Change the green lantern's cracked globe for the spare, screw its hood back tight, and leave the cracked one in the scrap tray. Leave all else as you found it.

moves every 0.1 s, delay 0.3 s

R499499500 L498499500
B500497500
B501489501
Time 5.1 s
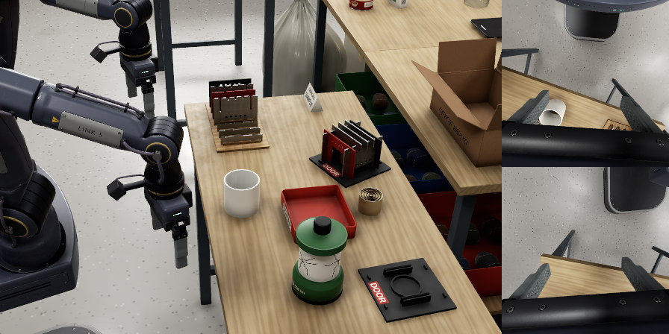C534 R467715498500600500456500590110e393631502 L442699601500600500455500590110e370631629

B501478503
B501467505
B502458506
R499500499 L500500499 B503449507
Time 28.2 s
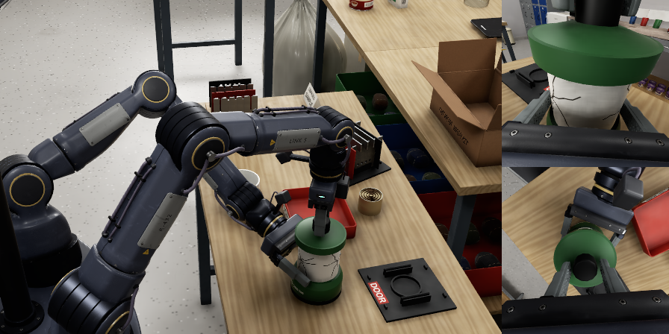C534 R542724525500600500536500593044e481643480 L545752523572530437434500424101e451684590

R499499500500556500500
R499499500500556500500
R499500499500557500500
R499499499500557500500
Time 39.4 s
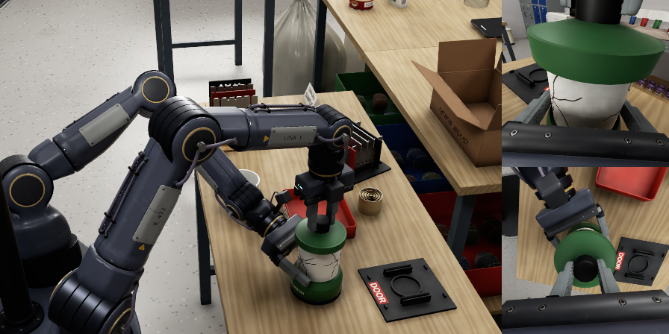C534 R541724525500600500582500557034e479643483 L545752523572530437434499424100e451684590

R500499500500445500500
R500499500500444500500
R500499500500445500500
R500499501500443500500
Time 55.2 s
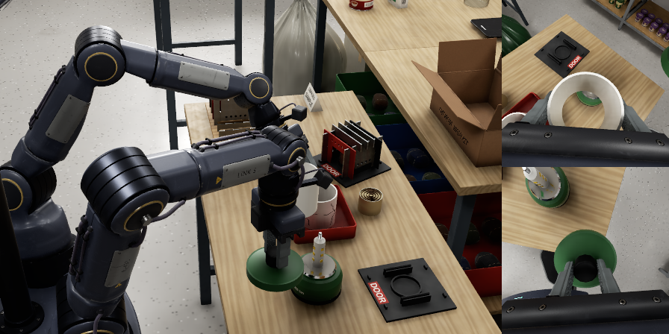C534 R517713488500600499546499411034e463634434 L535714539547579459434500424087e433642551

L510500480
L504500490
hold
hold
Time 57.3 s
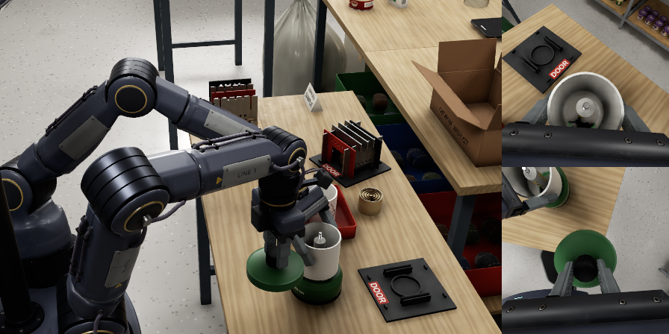C534 R517713488500600499546499411034e463634434 L544741523547578459435500424087e449655544

L498500500500500500523
hold
hold
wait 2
L499498501
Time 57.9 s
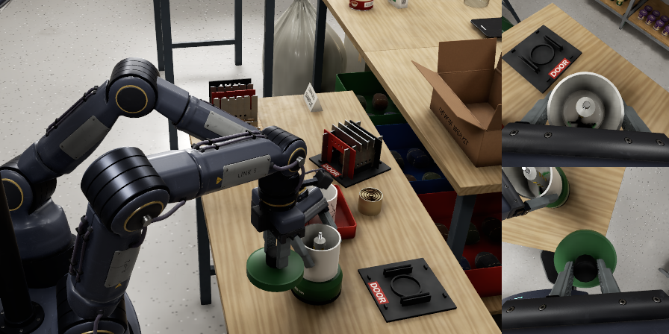C534 R517713488500600499546499411034e463634434 L544741523547578459435500424088e449655544

R501499504500499500500 L499499501499500499500
R506499512500497500500 L499501501497500497500
R513499522500495500500 L498503501494500493500e500501520
R518499531500493500500 L497504502491500490500
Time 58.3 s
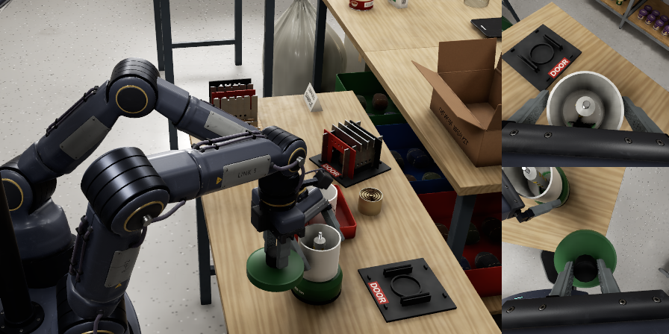C534 R517713488500600499546499411034e463634434 L544742523547578459435500424110e449655544

R522499536500491500500 L497505502490500489500
R524499540500490499500 L497506502489500488500
R524500539501490499500 L497506501489500487500
R524499539501490500500 L497506501490501487500
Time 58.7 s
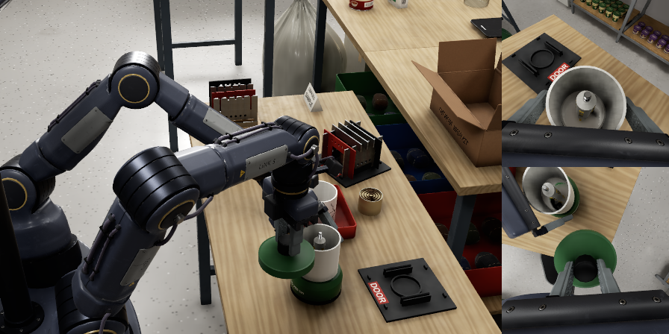C534 R524713498500600499554500416034e472637439 L544743523555568452435500424110e449656553

R523499537500490500500 L498506499490501488500
R521501534500491499500 L501507498490500488500
R515505526500493499500 L502507497491500489500
R508510515 L502506498493501491500
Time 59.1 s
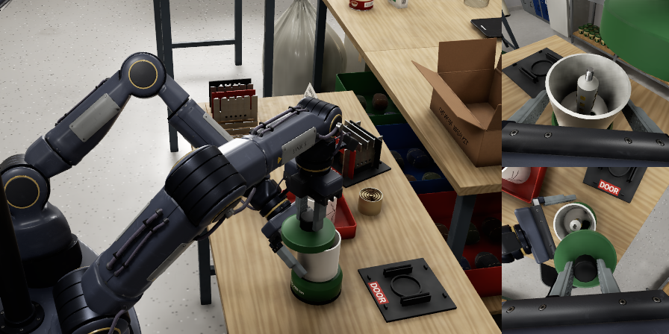C534 R535713515499600500566500425034e488644450 L543747524566549443434500424110e448667578

R504514506500499500500 L501505498495501493500
R501515501501499500500 L500507498
R499512500 L499506499
L499503499
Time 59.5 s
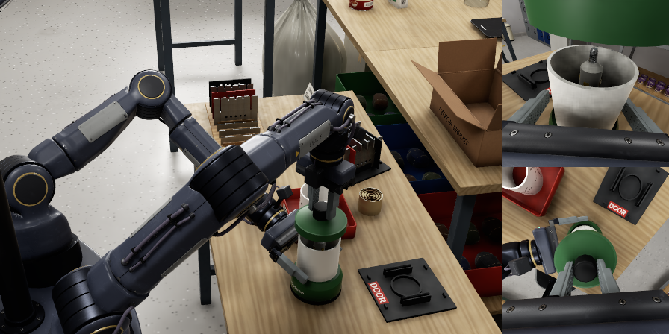C534 R541716525500600499572499431034e496650461 L545750523571532438434500425110e448688596

hold
hold
L498499500500499500483
hold
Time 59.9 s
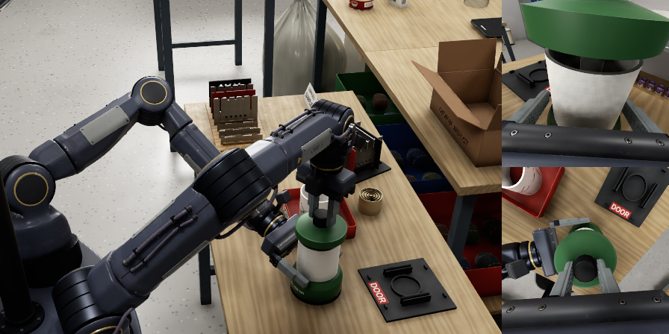C534 R542720525500600500573500431034e497652461 L545753523572530437434500425110e448692597

hold
L499499499
hold
hold
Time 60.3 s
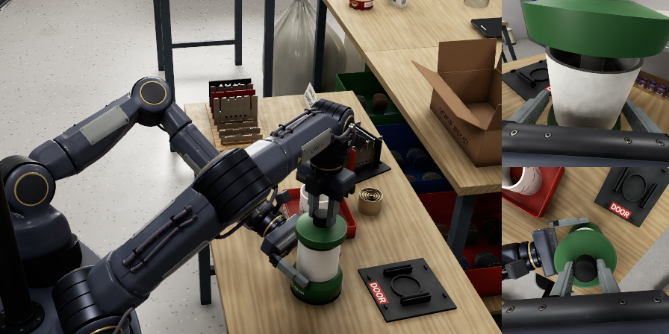C534 R542720525500600500573500431034e497652461 L545753523572530438435500424104e448693598

L499499499500500500492
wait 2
R499502500
R499506500
R499508499
R499506499
R499503500
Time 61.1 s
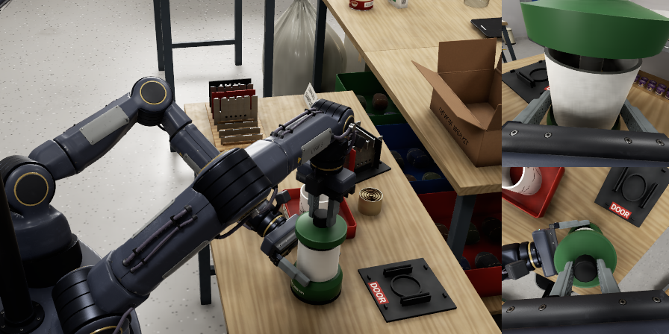C534 R542721525500600500573500431034e498652461 L544753523572530438435500424101e448693598

hold
hold
hold
R499499500500523500500
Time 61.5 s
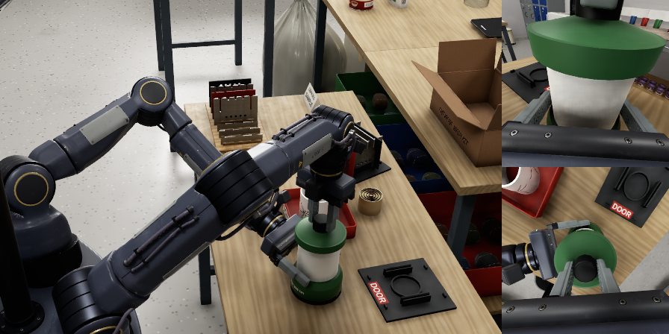C534 R542724525500600500573500431034e498652461 L545752523572530438435499424101e448693598

R499499500500547500500
R499499500500556500500
R499499500500555500500
R499499500500556500500
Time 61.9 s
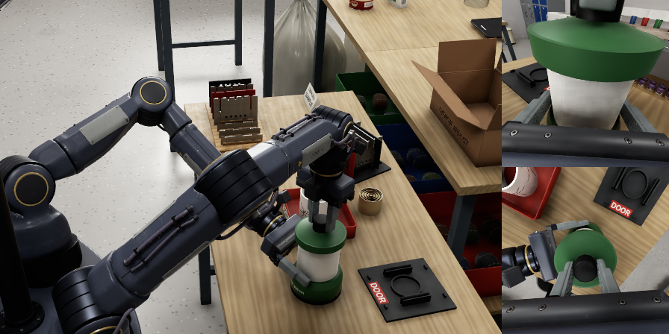C534 R542724525500600500563500423034e498652461 L545753523572530438435500424101e448693598

R499499500500555500500
R499499501500556500500
R499499501500555500500
R499499501500555500500
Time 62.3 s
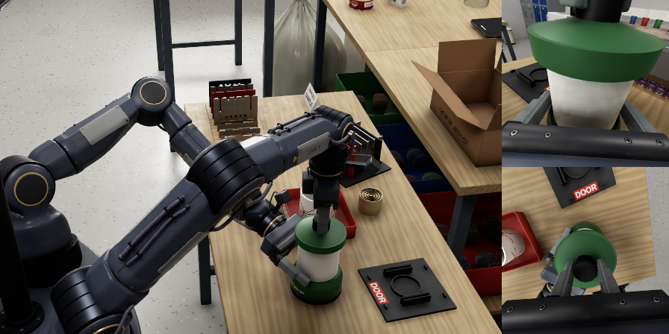C534 R542724525500600500485500401034e495649464 L545753523572530438435500424101e448693597

R499499501500555499500
R499499501500556499500
R499499501500555499500 L499500499
R499499501501556499500
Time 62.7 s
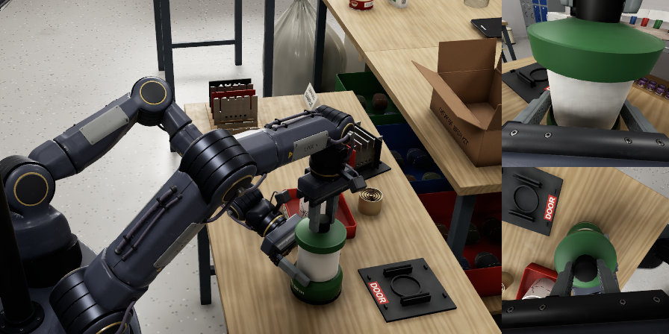C534 R542724525499600500416499445034e492647468 L545752523572530438435499424101e448693597

R499499501501556499500
R500499501500556499500
R500499501500555499500
R500499501500555499500
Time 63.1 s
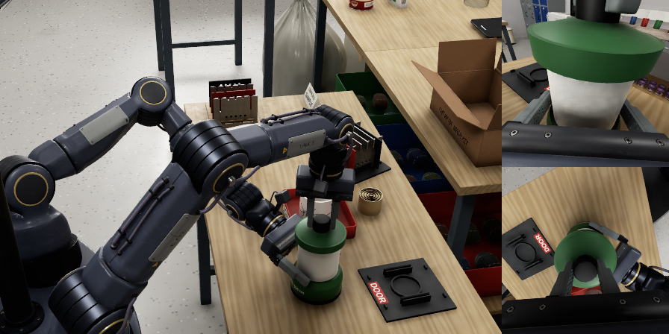C534 R541724525500600500403500525034e488645471 L545752523572530438435499424100e448693598

R500499501500556499500
R500499501500556499500
R500499500500555499500
R500499500500556499500
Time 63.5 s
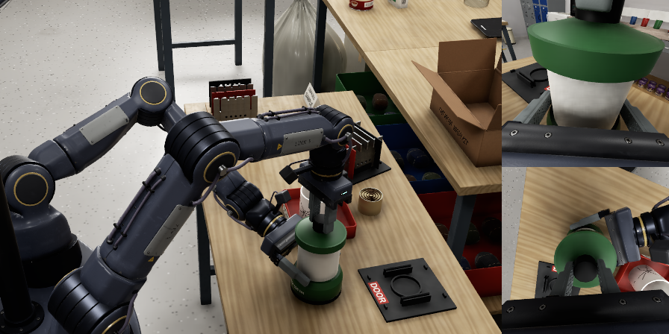C534 R541724525499600500454500589034e485644475 L545752523572530438435499424100e448693597

R500499500500557499500e490499515
R500499500500556499500
R500499500500556499500
R500499500500556499500
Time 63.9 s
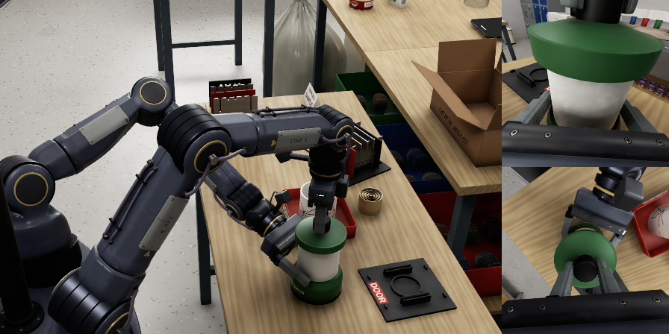C534 R541724525500600500535500594034e482643479 L545752523572530438435499424100e448693597

R500499500500556499500
R500499500500556499500
R500498499500555500500
R500498499500555500500
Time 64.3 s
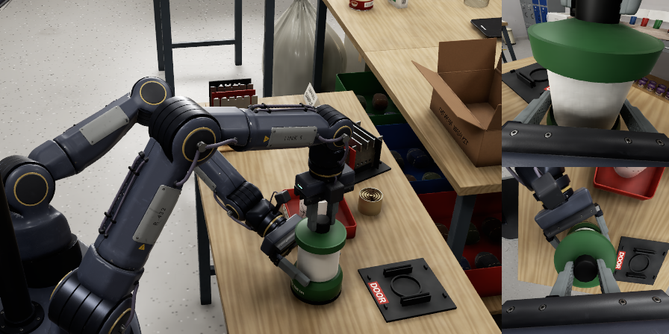C534 R541724525500600500593500537034e478643485 L545752523572530438435500424100e448693597

R499499500500553499500
R499499500500543499500
R499499500500530500510
R499499500500518500500
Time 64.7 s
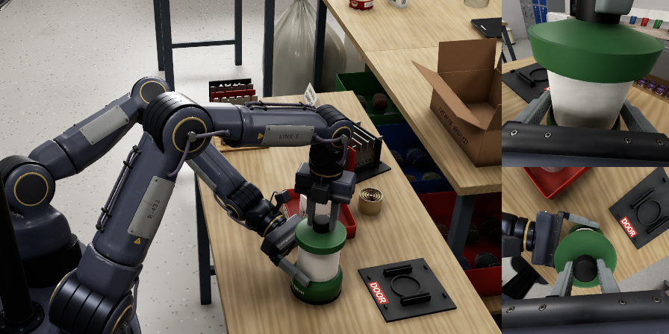C534 R542724525500600500590500455034e474643491 L545752523572530438435500424100e448693597

R499499500500509500500
hold
R499499499
hold
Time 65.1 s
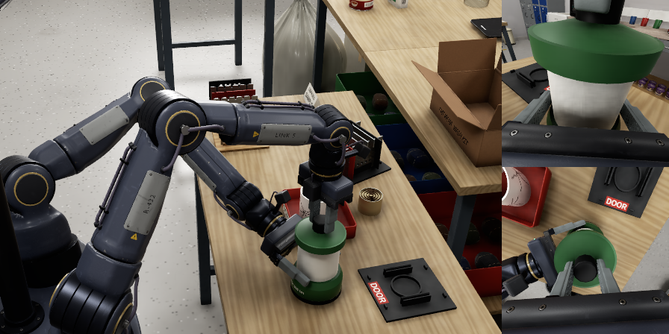C534 R542724525500600500558500418034e472644495 L545753523572530437435500424100e448693597

hold
hold
hold
R499499499500477500500
R499499499500454500500
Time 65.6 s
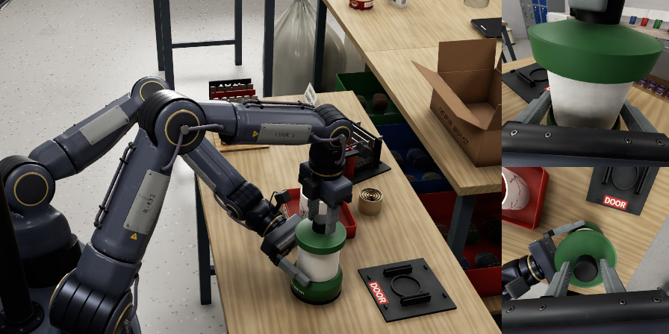C534 R542724525500600500556500417044e472644495 L544753523572530437435500424100e448693597

R499499499500444500500
R499500500500444500500
R499500500500444500500
R499499500500444500500
